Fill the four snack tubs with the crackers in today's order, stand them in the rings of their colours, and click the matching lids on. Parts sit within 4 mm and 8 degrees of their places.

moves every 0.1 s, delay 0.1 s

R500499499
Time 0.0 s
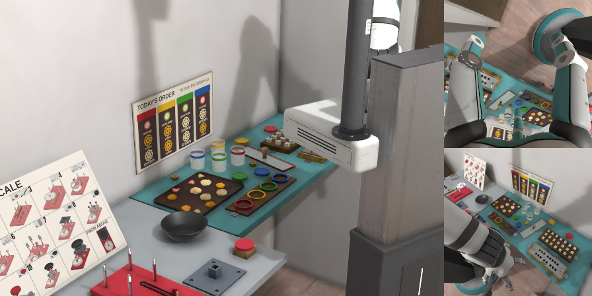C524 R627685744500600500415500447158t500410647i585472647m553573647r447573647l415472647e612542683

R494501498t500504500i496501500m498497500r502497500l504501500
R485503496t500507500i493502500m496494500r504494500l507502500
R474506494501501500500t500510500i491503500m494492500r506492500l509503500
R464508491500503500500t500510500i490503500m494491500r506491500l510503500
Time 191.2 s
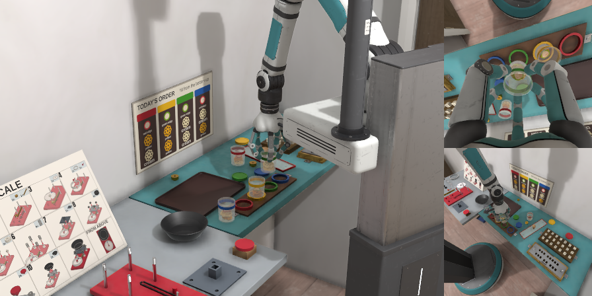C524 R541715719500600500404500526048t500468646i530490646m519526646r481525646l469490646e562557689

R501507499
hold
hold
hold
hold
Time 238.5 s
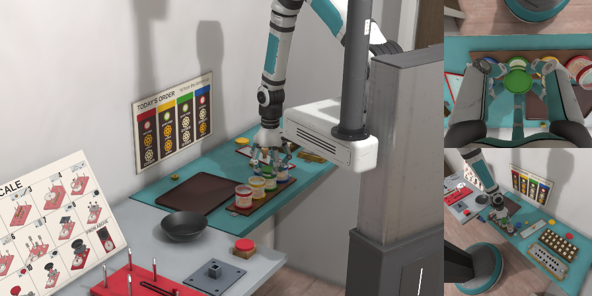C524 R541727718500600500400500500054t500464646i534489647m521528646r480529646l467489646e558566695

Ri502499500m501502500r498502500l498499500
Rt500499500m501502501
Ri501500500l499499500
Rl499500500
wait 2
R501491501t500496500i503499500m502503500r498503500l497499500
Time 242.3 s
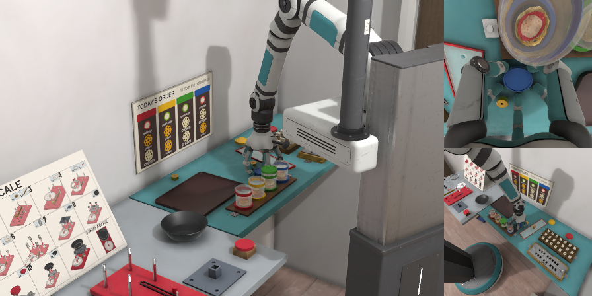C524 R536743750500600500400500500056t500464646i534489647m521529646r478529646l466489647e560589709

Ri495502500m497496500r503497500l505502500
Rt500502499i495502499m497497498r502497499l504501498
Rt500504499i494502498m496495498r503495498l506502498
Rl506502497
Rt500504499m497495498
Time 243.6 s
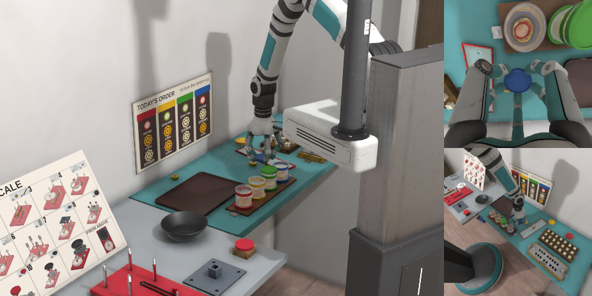C524 R538726748500600500400500508050t500467646i532490647m519527647r480527646l468490646e562577705

R528478472500509500500
R530492470499509500500
R525502476
R516505484500502500500
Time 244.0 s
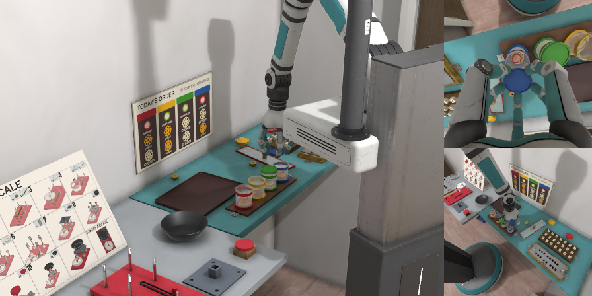C524 R550719736500600500402500521050t500467646i532490647m519527647r480527646l468490646e569563699

R508504492
hold
hold
hold
Rt500507497i490503496m493492496r506492496l510503496
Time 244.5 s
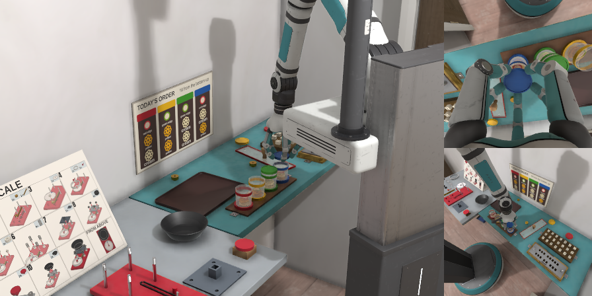C524 R552720734500600500402500522050t500467646i531490647m519527647r480527646l468490646e570563699

Rt500510496i485504494m491488494r509488494l514505494
hold
Rm491488494
Rl514504495
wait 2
R501504500
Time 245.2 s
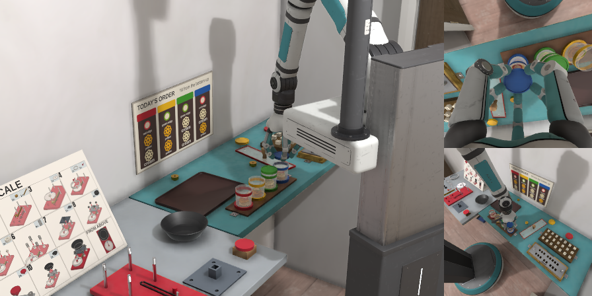C524 R552720734500600500402500521049t500467646i531490646m519526646r481526646l469490646e569563699

R500509500
R500510499
R501508499
R501505499
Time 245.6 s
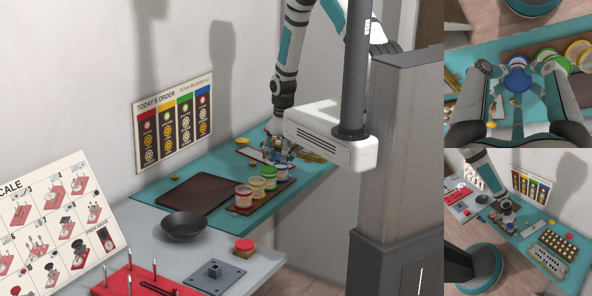C524 R552724734500600500402500521049t500467646i531490646m519526646r481526646l469490646e569566701

R501503499
R501502500
R501502500
R501503500
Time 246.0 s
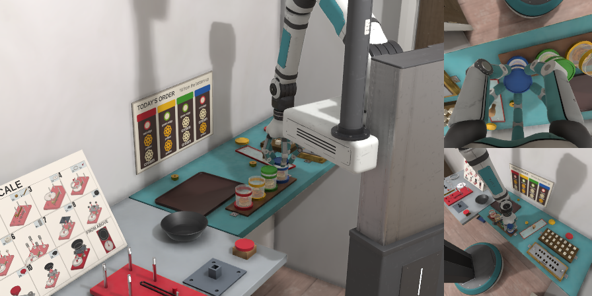C524 R552726734500600500402500521049t500467646i531490646m519526646r481526646l469490646e568568702

R501504500
R501506500
R501508499
R501510499
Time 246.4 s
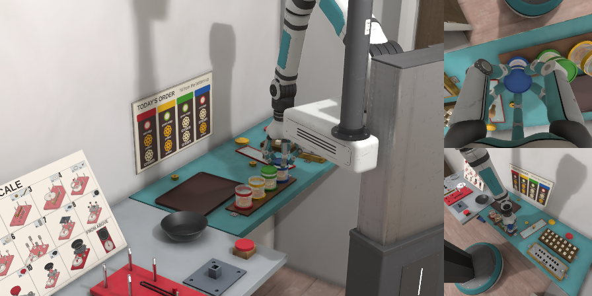C524 R552727734500600500402500521049t500467646i531490646m519526646r481526646l469490646e568568702

R501512499
hold
hold
R501508499
R501504499
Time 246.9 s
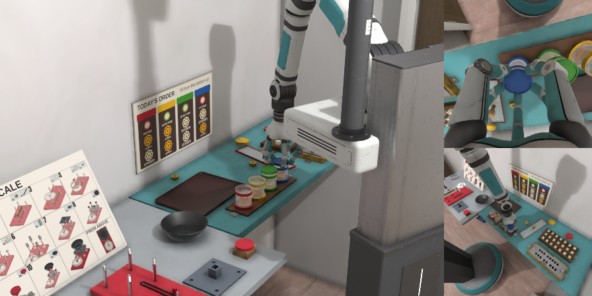C524 R552727734500600501402499522048t500467646i531489646m519525645r481525645l469489646e568569703

R501502499
R502500499
R502499499
hold
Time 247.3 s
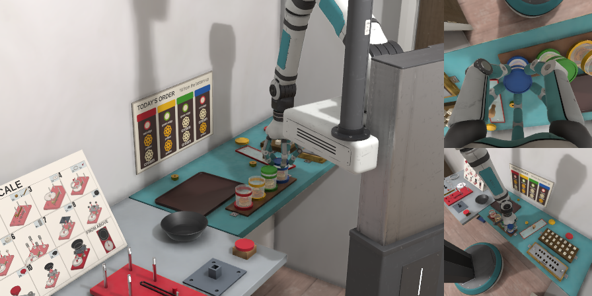C524 R552727734500600500402500521049t500467646i531489646m519525645r481526645l469489646e568568702

hold
Rt500505499i493503498m495494498r504494498l507503498
R501500499t500499500i499500500m500499500r500499500l501500500
Ri501500500m500501500r500501500l499500500
R501500499m500501500r500501500
Rt500499500i501500500m500501500r500501500l499500500
Rm501501500r499501500
Rt500496500i503499500m502503500r498503500l497499500
Rt500497500l496498500
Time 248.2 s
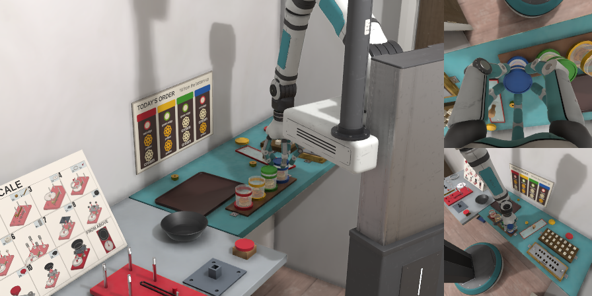C524 R552727734500600500402500521053t500465646i533489646m520527646r480528646l467489646e568568702

Ri503499500
Rt500499500i503499500m501502500r499502500l498499500
Rt500499500i502500500m501502500r499502500l499500500
Rl499500500
Ri501500500
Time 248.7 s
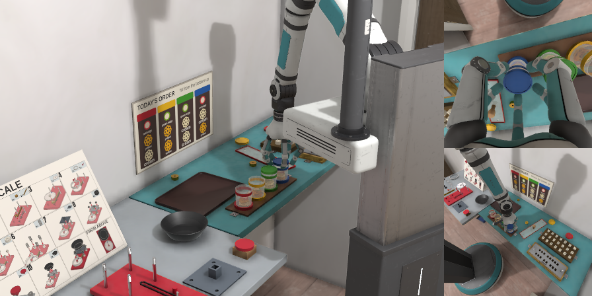C524 R552727734500600500402500521061t500461646i537488646m522531646r478531646l463487647e568568702

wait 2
R498490501
R493481505
R480480514500502500500
R467485523500504500500
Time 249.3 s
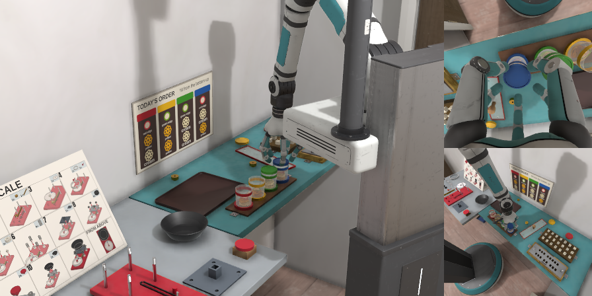C524 R550723735500600500402500521062t500461646i537488646m523532646r477532646l462487647e568566700

R459492528500506500500
R457497530500508500500
R456499530500509500500
R456499531500509500500
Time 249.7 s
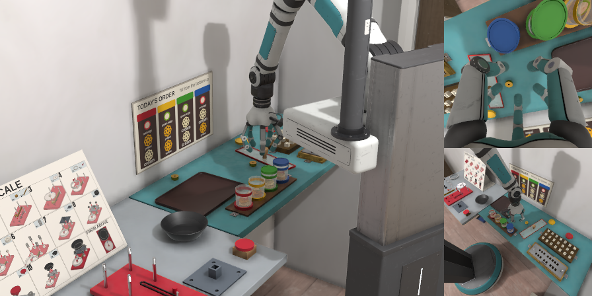C524 R533719747500600500405500530062t500461646i538487646m523532646r477532646l462487647e562570700

R457499530500509501500
R457499530500508501500
R458499529500507501500
R461500527501505501500
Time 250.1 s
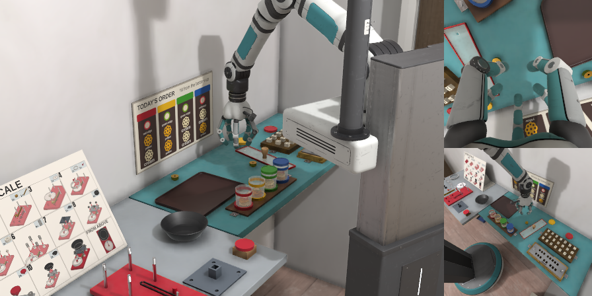C524 R511719762501600499410501544062t500461646i538487646m523532646r477532646l462487647e552586703

R470500521501503501500
R481500514
R491499507
hold
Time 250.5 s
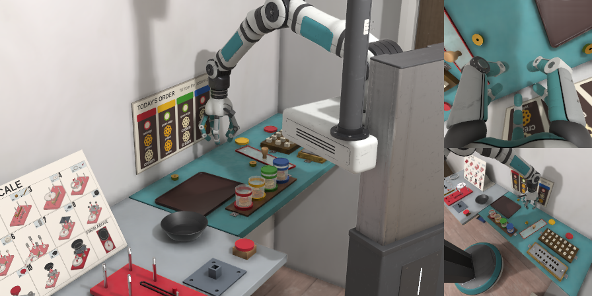C524 R499719770500600500412500547062t500461646i538487646m523532646r477532646l462487647e549596704

hold
hold
hold
B502495500
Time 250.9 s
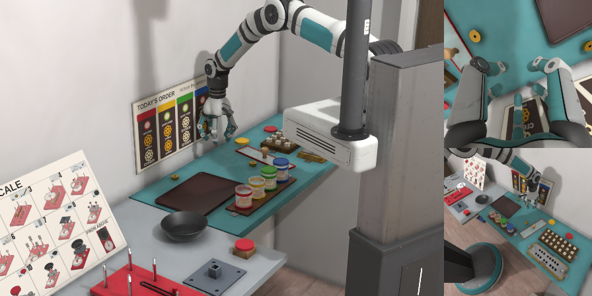C524 R499719770500600500412500547062t500461646i538487646m523532646r477532646l462487647e549596704

B506486500
B511475500
B515466500
B519458500
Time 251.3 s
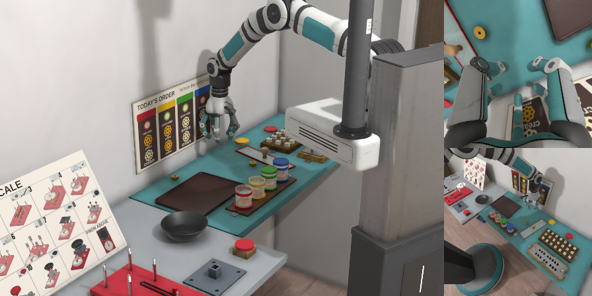C524 R503719777500600500412500547062t500461646i538487646m523532646r477532646l462487647e555596713

B522451500
B524446500
B525443500
B526441500
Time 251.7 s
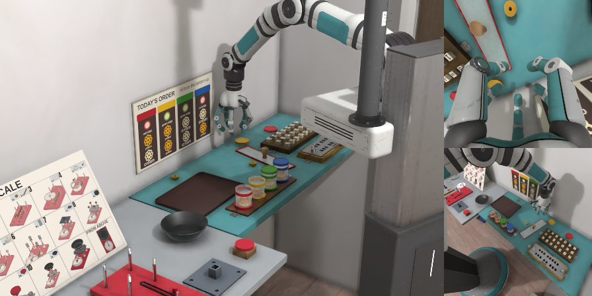C524 R517719797500600500412500547062t500461646i538487646m523532646r477532646l462487647e569596734

B527440500
B526441499
B525444499
B523448500
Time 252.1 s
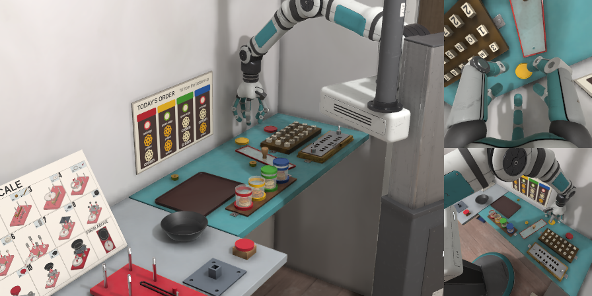C524 R533719821500600500412500547062t500461646i538487646m523532646r477532646l462487647e585596758

B520455500
B516462500
B513471500
B509480500
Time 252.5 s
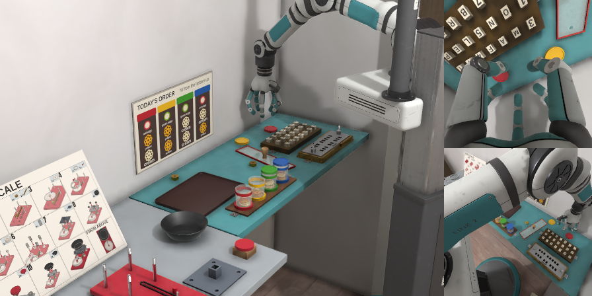C524 R545719838500600500412500547062t500461646i538487646m523532646r477532646l462487647e596596773

B504490500
hold
hold
hold
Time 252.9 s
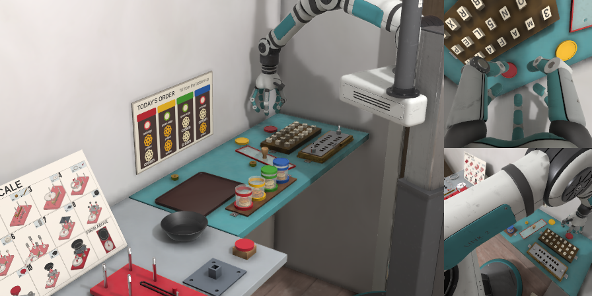C524 R547719841500600500412500547062t500461646i538487646m523532646r477532646l462487647e597596775

hold
hold
hold
hold
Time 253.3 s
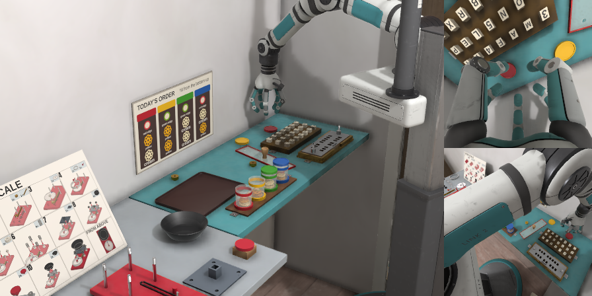C524 R547719841500600500412500547062t500461646i538487646m523532646r477532646l462487647e597596775

hold
R494499493
R486499485
R477499476
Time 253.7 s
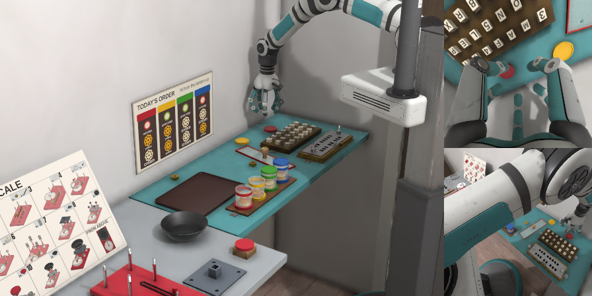C524 R545719839500600500412500547062t500461646i538487646m523532646r477532646l462487647e597596775

R471499470
R468499467
R469499469
R476499476
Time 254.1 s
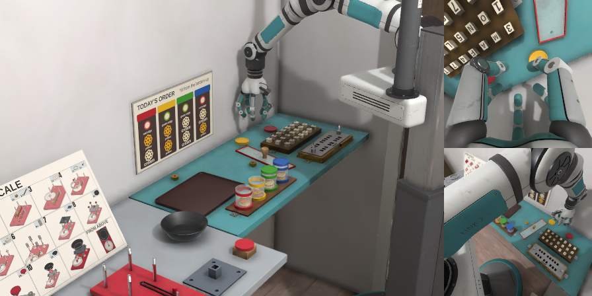C524 R532719826500600500412500547062t500461646i538487646m523532646r477532646l462487647e590595769

R485499484
R494499492
R499499497
hold
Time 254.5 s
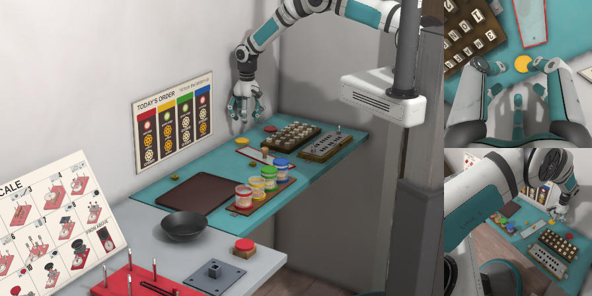C524 R526720820500600500412500547062t500461646i538487646m523532646r477532646l462487647e586595765

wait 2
Rm504505501
hold
Rm504505501
Rm503505500
Rm503504500
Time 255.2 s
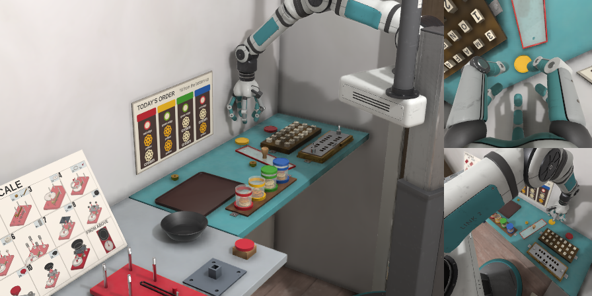C524 R526720820500600500412500547066t500461646i538487646m526536647r477532646l462487647e586595765

Rm503504500
Rm503504500
Rm503504500
Rm503504500r499500501
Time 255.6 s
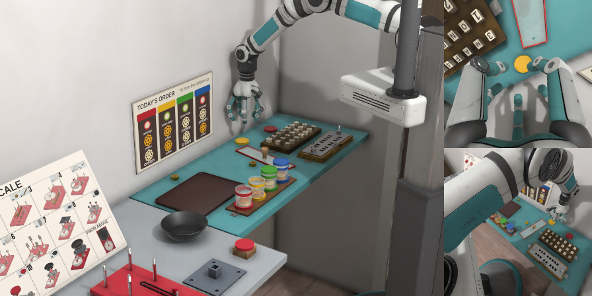C524 R526720820500600500412500547070t500461646i538487646m530542647r477532646l462487647e586595765

Rm503504499
Rm503504499
Rm502503500
R501500499
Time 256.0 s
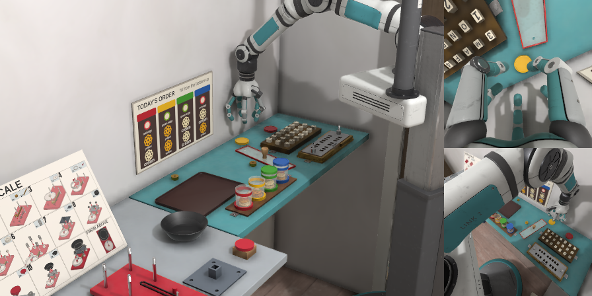C524 R526720820500600500412500547074t500461646i538487646m533546646r476532647l462487647e586595765

R501508499
R501519500
R502531500
R502538499
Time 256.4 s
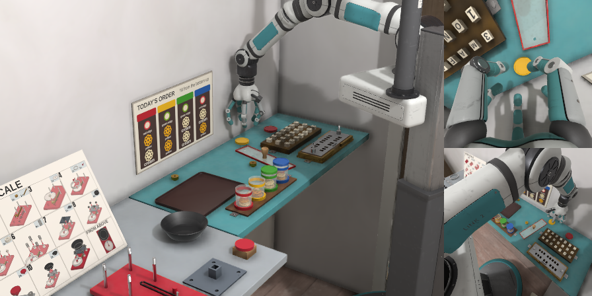C524 R525726820500600500412500547075t500461646i538487646m534547647r476532647l462487647e586599765

R502534499
R501526499
R501517500
R502512499
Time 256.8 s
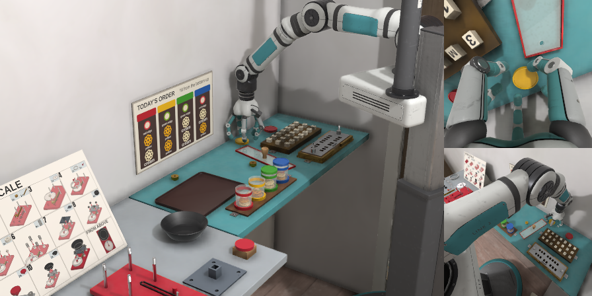C524 R526740820500600500412500547075t500461646i538487646m534547647r476532647l462487647e584613767

R501505500
hold
R501498500
hold
Rm496495500
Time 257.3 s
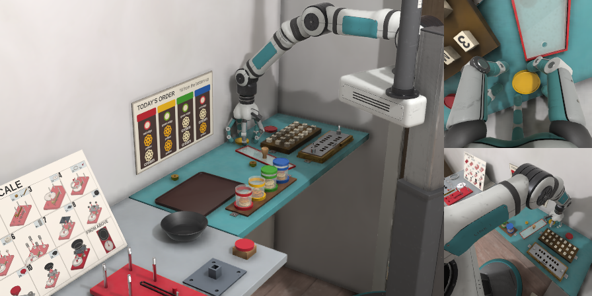C524 R526742820500600500412500547075t500461646i538487646m534547647r476532647l462487647e584615767

Rm497495500
Rm497495500
Rm497496500
Rm497496500
Rm497496500
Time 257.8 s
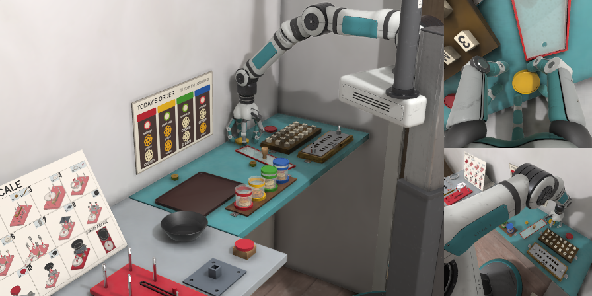C524 R526742820500600500412500547070t500461646i538487646m530541647r476532647l462487647e584615767

Rm497496500
Rm497496500
Rm497496500
Rm497496500
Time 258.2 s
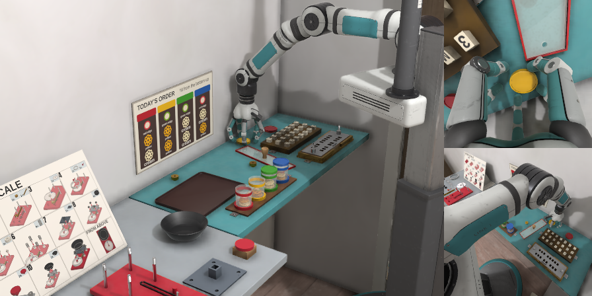C524 R526742820500600500412500547067t500461646i538487646m527537647r476532647l462487647e584615767

Rm497496500
Rm497496500
Rm497496500
hold
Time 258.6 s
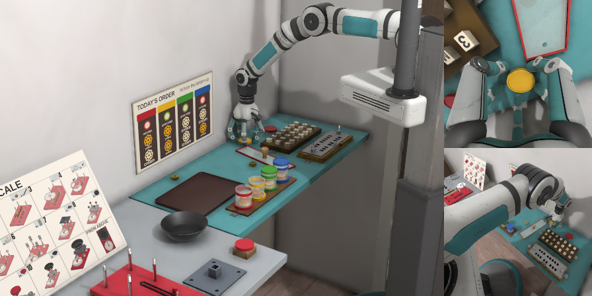C524 R526742820500600500412500547063t500461646i538487646m523532647r476532647l462487647e584615767

R501500499
hold
R501500500
hold
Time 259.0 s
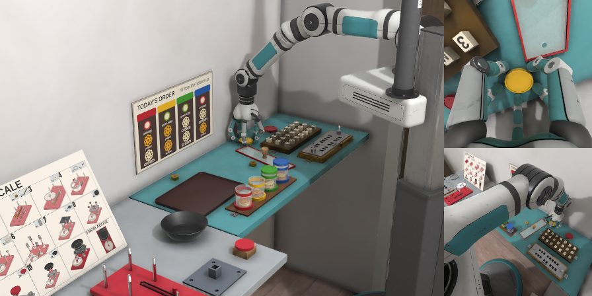C524 R526742820500600500412500547061t500461646i538487646m522530647r476532647l462487647e584615767

hold
Rm499499500r501499500
Rt500503500i496501500m497496500r503496500l504502500
Rt500504500i496502500r504495500
Rt500504500i496502500m497496500l505502500
Rt500504500i496502500r504496499l505502500
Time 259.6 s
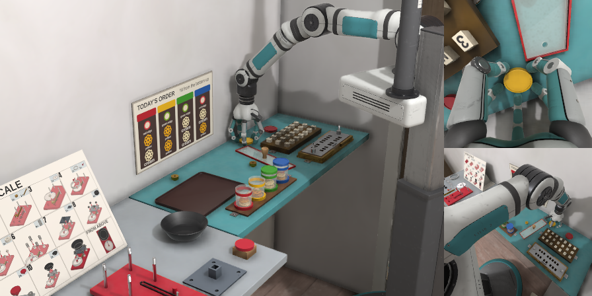C524 R526743820500600500412500547054t500464646i535489646m520527647r479528647l465489647e584615767

Rt500504500i496501500l505501500
Rt500501500i499500500m498498499l501500500
Rt500503499i495501498m495493497r503494498l505502498
Rl506502497
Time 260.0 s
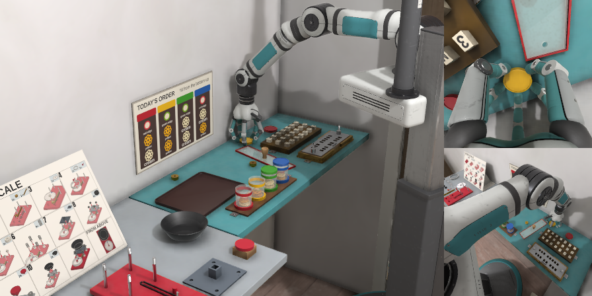C524 R526743820500600500412500547051t500465647i533490647m519526647r481527647l467489647e584615767

Rt500504498i495502498
hold
Rr503496498
hold
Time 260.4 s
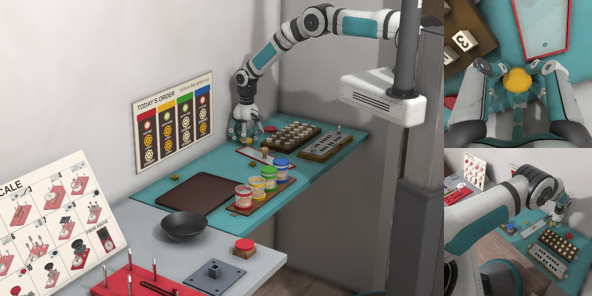C524 R526743820500600500412500547050t500465646i532490646m519525647r481526646l468489646e584615767

hold
R502492499
R502482499
R501468498500501500500
R501458494
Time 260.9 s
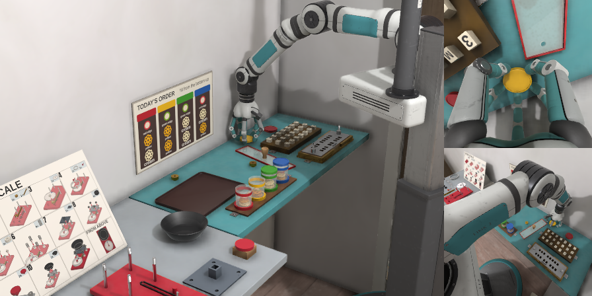C524 R526738820500600500412500547050t500465646i532490646m519525647r481526646l468490646e585608766

R502456483500502500500
R502461470
R502473458500502500500
R503486451500503499500
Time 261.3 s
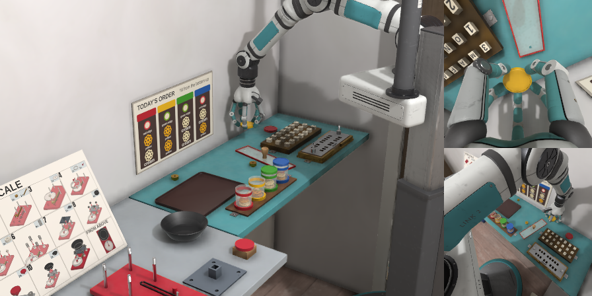C524 R526720811499600501413499550050t500465646i532490646m519525647r481526646l468490646e585588760

R503495448499503499500
R503498448499503500500
R503499448499503500500
R503499447500503500500
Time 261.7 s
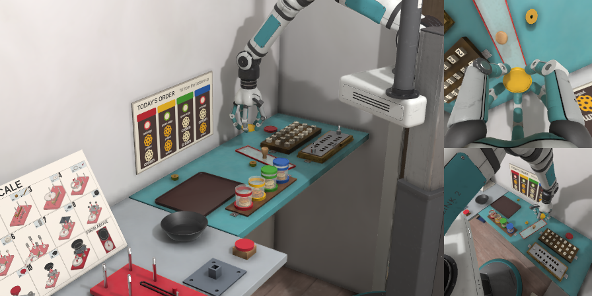C524 R527718788500600500416500554050t500465646i532490646m519525647r481526646l468490646e582577750

R503499447500502500500
R503499447499502500500
R503499448499503500500
R503499448500503500500
